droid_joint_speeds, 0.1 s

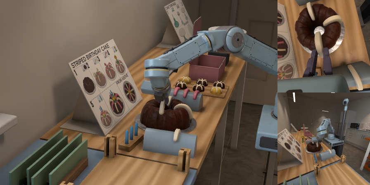R joints -41 57 14 53 -78 128 -78, 522 375 133, -3 -60 -80, -100 5 0, 17. Torso joints 519. Base. Camera 124 1935 753, 29 -89 -35, -95 -32 4

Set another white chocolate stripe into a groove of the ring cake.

[0.06, -0.02, 0.15, 0.11, -0.16, -0.12, -0.06, 0.81, 0.000, 0.000, 0.000, 0.00]
